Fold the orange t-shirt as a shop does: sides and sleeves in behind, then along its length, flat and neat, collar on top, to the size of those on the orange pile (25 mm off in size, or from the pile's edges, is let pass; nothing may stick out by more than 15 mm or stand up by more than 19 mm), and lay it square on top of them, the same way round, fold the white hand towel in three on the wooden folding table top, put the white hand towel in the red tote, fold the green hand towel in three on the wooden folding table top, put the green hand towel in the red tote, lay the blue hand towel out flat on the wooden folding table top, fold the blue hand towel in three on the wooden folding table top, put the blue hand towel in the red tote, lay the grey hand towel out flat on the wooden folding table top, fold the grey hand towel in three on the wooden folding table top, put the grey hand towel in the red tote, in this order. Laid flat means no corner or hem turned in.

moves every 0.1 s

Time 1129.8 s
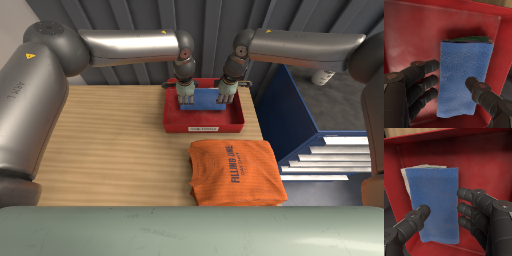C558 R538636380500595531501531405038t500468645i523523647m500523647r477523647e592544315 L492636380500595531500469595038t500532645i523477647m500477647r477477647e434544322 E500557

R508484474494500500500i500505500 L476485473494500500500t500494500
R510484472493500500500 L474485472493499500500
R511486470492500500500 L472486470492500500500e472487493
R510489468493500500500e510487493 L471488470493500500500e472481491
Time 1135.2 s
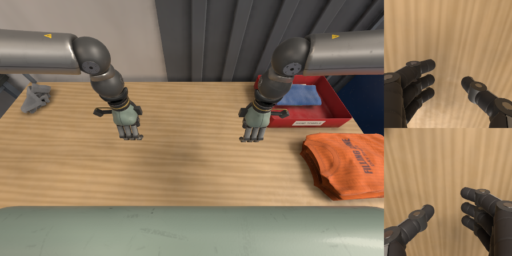C558 R553627326500600500501500400038t500471645i523526647m500526647r477526647e619528298 L446628330500600501499499600037t500528645i523474647m500473647r477474647e389528299 E500557

B495574500
B495575500
B496574500
B496572500
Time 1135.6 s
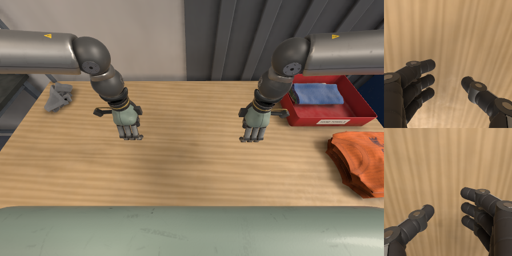C558 R553627326500600500501500400038t500471645i523526647m500526647r477526647e619528298 L446628330500600501499499600037t500528645i523474647m500473647r477474647e389528299 E500557

B495572501
B495569500
B496568500
B496565500
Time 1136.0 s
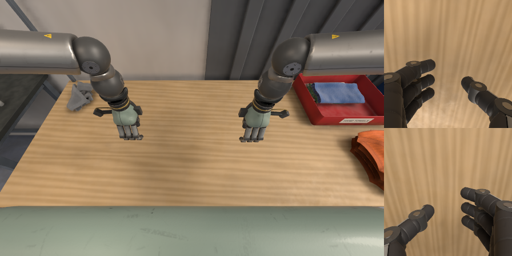C558 R553627326500600500501500400038t500471645i523526647m500526647r477526647e615528298 L446628330500600501499499600037t500528645i523474647m500473647r477474647e385528299 E500557

B496563500
B496561500
B497559500
B497556500
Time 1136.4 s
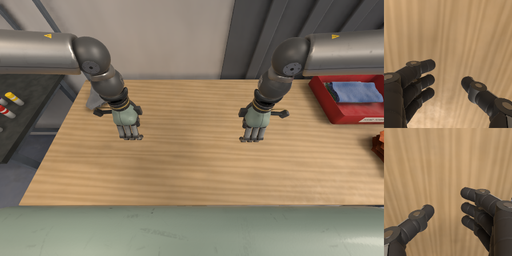C558 R553627326500600500501500400038t500471645i523526647m500526647r477526647e618528298 L446628330501600501499499600037t500528645i523474647m500473647r477474647e388528299 E500557

B497552500
B497549500
B497545500
B497541500
